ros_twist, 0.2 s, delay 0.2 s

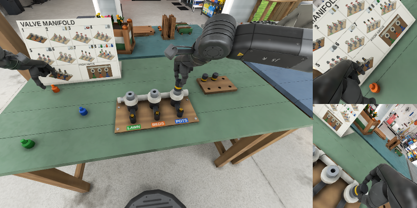R 518 -140 138, 0 -1 -100, 98 19 -1, 12, tips 15 28 124, 15 65 125, 7 45 63, -10 43 56, -22 42 51. L 664 457 64, 0 0 -100, -98 20 0, 45, tips 16 -6 125, 15 -88 125, 7 -43 74, -10 -40 66, -21 -40 59. Base. Head -6 41. Camera 140 -7 441, 66 -8 -75, -10 -100 1

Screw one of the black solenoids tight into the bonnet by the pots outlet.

right_twist: {linear: {x: 0.000, y: -0.003, z: 0.003}, angular: {x: 0.00, y: -0.04, z: -0.84}}
right_gripper: {position: 0.000}
right_thumb: {thumb_x: 0.000, thumb_y: 0.000, thumb_z: 0.000}
right_index: {index_x: 0.000, index_y: 0.000, index_z: 0.000}
right_middle: {middle_x: 0.000, middle_y: 0.000, middle_z: 0.000}
right_ring: {ring_x: 0.000, ring_y: 0.000, ring_z: 0.000}
right_little: {little_x: 0.000, little_y: 0.000, little_z: 0.000}
left_twist: {linear: {x: 0.000, y: 0.002, z: -0.001}, angular: {x: 0.00, y: 0.00, z: 0.00}}
left_gripper: {position: 0.044}
left_thumb: {thumb_x: 0.000, thumb_y: 0.000, thumb_z: 0.000}
left_index: {index_x: 0.000, index_y: 0.000, index_z: 0.000}
left_middle: {middle_x: 0.000, middle_y: 0.000, middle_z: 0.000}
left_ring: {ring_x: 0.000, ring_y: 0.000, ring_z: 0.000}
left_little: {little_x: 0.000, little_y: 0.000, little_z: 0.000}
cmd_vel: {linear: {x: 0.000, y: 0.000}, angular: {z: 0.00}}
head: {pan: 0.00, tilt: 0.00}
